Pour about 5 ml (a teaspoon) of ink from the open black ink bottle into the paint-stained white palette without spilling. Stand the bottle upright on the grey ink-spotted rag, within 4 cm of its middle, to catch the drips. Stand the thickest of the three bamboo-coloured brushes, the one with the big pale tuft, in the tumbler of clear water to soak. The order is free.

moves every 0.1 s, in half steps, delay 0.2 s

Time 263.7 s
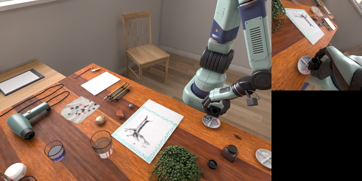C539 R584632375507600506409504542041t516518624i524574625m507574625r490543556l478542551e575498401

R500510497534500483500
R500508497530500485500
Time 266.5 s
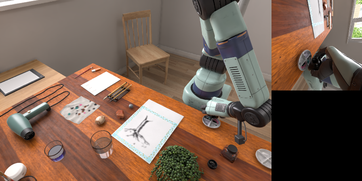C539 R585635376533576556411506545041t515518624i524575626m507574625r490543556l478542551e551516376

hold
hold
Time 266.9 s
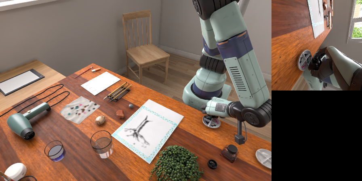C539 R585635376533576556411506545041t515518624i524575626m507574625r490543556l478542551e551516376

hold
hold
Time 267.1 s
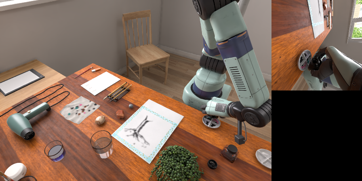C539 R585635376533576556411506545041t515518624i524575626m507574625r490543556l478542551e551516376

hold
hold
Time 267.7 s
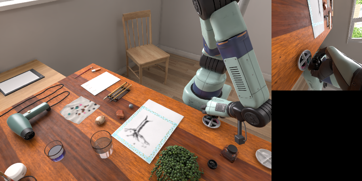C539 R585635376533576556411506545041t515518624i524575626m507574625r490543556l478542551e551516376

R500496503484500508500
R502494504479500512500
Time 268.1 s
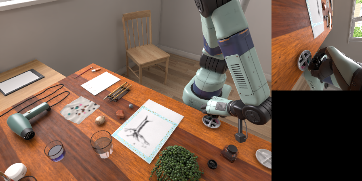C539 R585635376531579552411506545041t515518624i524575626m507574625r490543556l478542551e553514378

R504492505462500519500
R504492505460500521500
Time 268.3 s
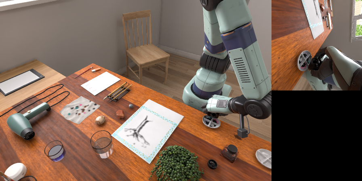C539 R585635376527585545410505544041t515518624i524575626m507574625r490543556l478542551e557511381

R500492503462500519500
R494490501462500519500
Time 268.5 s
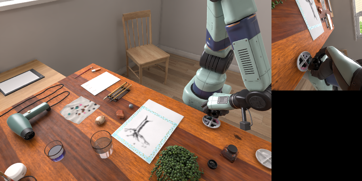C539 R585634376522592534410505544041t515518624i524575626m507574625r490543556l478542551e562506387

R482484494466500517500
R465480487470502515500
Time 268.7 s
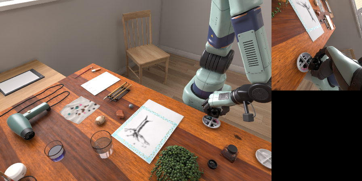C539 R585634376515596522410505543041t515518624i524575626m507574625r490543556l478542551e568502393

R437474477476504513500
R414472475479504512500
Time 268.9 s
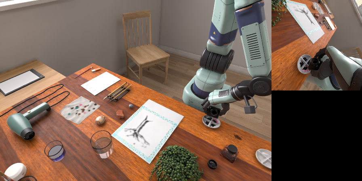C539 R583633375509599510409504542041t515518624i524575626m507574625r490543556l478542551e574499399

R396472480482506512500
R385476489483506510500
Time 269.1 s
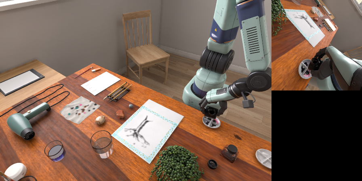C539 R578631373505600502410504543041t515518624i524574626m507574625r490543556l478542551e579497407

R377480496483506510500
R374482504482506512500
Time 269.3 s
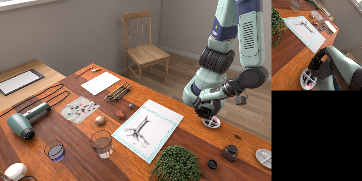C539 R569628370502600496410504544041t515518624i524574626m507574625r490543556l478542551e584496413

R373486510482506512500
R372490514483506513500
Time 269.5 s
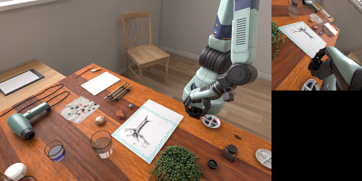C539 R557626369499600490411504546041t515518624i524574626m507574625r490543556l478542551e588495417

R372494517483506513500
R374496518483508513500
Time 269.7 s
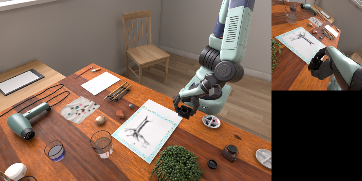C539 R545625370496599484412504547041t515518624i524574626m507574625r490543556l478542551e590495419

R373496520483508513500
R373498522482508514500
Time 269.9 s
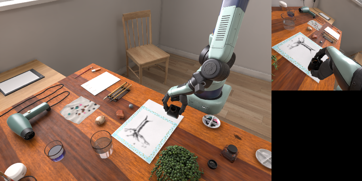C539 R533624371492598479413503549041t515518624i524574626m506574625r490543556l478542551e588495418

R374500525482508514500
R374502525483508513500e427512499
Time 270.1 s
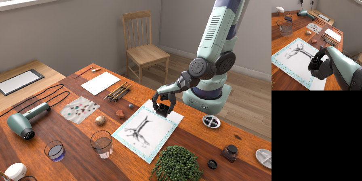C539 R521624372488596474414503551041t515518624i524574626m506574625r490543556l478542551e584495417

R374502528483506513500
R374502528483506513500t503520496i500490498
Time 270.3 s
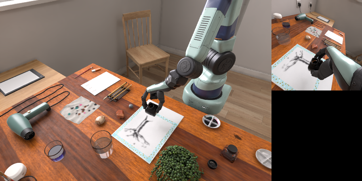C539 R510624375483594469415502552041t515518624i524574626m506574625r490543556l478542551e579496416

R376502529483508513500
R374502528483508513500
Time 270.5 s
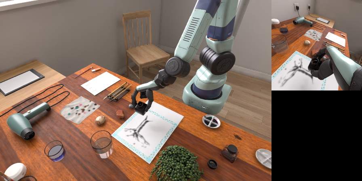C539 R498624377479591465416502554041t515518624i524574626m506574625r490543556l478542551e572497417

R375504531484508516500
R373506532485508514500e410536536
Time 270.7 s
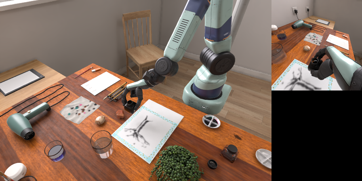C539 R486624379475589461417501556041t516518624i524574626m507574625r490543556l478542551e565499417

R373510532486508512500e411542542
R373510532487508511500
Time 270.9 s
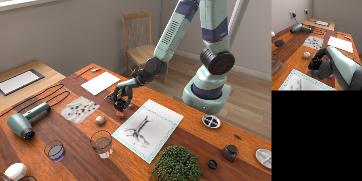C539 R474624382471585457418501557041t516518624i524574626m507574625r490543556l478542551e557501419

R375514531490506510500
R375518534493506507500
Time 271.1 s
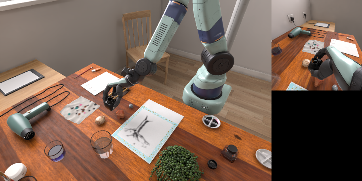C539 R460625386465581453420500560041t516518624i524574626m507574625r490543556l478542551e545507424

R377524535495508504500
R381530533498508503500
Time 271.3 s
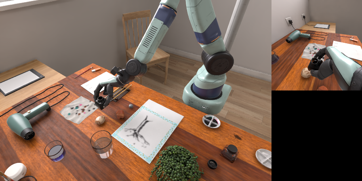C539 R451625388463579452421500561041t516518624i524574626m507574625r490543556l478542551e542509426

R393538529
R408546525499506502500
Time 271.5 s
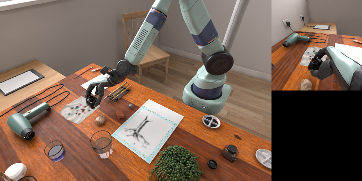C539 R439627391461578451422500563041t516518624i524574626m507574625r490543556l478542551e535514427

R432550520
R453550511
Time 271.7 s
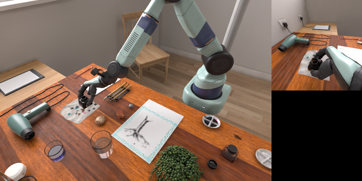C539 R429630394460578452423500564041t516518624i524574626m507574625r490543556l478542551e529519427

R475544507502502501500e465540514
R490536500
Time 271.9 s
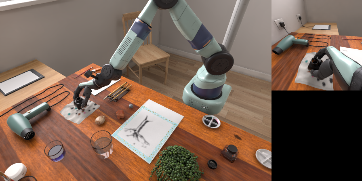C539 R422635396459577452424500565041t516518624i524574626m507574625r490543556l478542551e523524427

R497522500
R500512500
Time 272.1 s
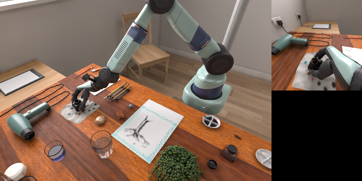C539 R419640397458578452424500566041t516518624i524574626m507574625r490543556l478542551e519530429

R500506500
hold
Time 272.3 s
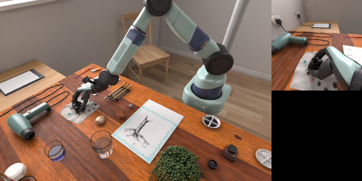C539 R418642397458578453425500566041t516518624i524574626m507574625r490543556l478542551e518530429

hold
hold
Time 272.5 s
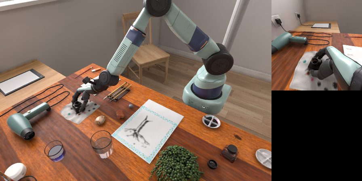C539 R418642397458577453425499566041t516518624i524574625m507574625r490543556l478542551e518531429

hold
hold
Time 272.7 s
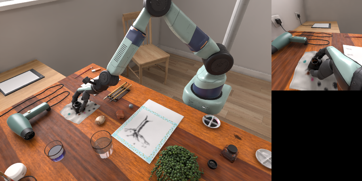C539 R418642397458577453425499566041t516518624i524574625m507574625r490543556l478542551e518531429

hold
hold
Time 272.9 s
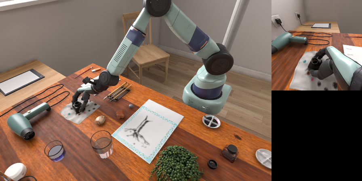C539 R418642397458577453425499566041t516518624i524574625m507574625r490543556l478542551e518531429

hold
Rt500518497i500491499m499492498
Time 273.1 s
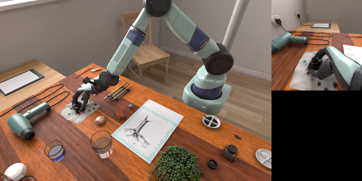C539 R418642397458577453425499566041t516518624i524574625m507573625r490543556l478542551e518531429

Rt500508499i500496499m499496499
Rt500499500i500501500m500501500
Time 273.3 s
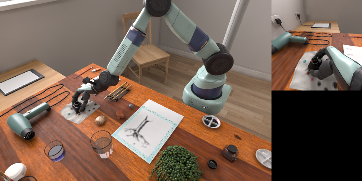C539 R418642397458577453425499566041t516518624i524574625m507573625r490543556l478542551e518531429

Rt500497500i500503500m500503500
Rt500496500i500504500m500504500
